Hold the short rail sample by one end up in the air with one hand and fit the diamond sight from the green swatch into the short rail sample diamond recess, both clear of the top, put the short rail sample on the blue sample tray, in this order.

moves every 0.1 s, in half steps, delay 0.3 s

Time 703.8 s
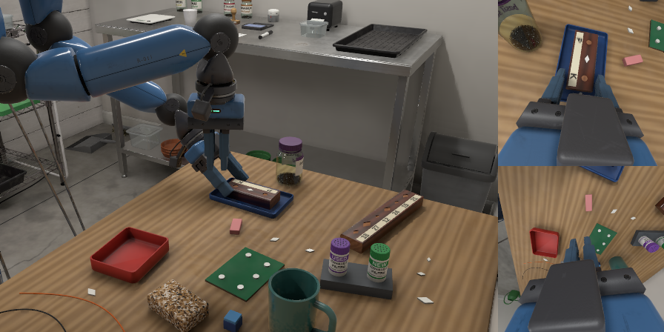C526 R487599450499600502600501499014e412549427 L495633495565567464452500412059e387554526

L468434518
L476452512
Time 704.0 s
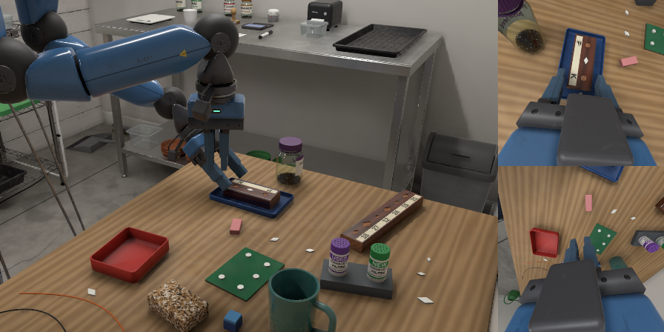C526 R488599450499600502600501499014e412549427 L494629496565567464452500412059e385554526

L487472506
L495490502
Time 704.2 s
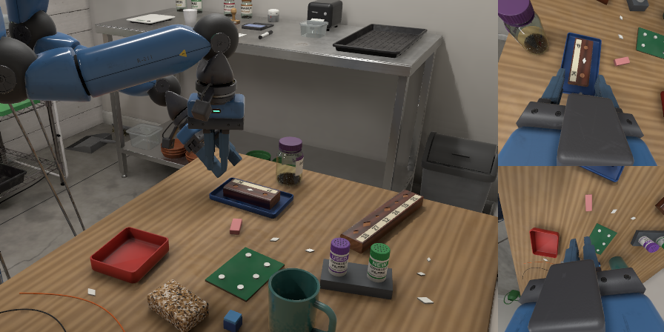C526 R487599450499600502600501499014e412549427 L489619498565567464452500412059e375553527

hold
hold
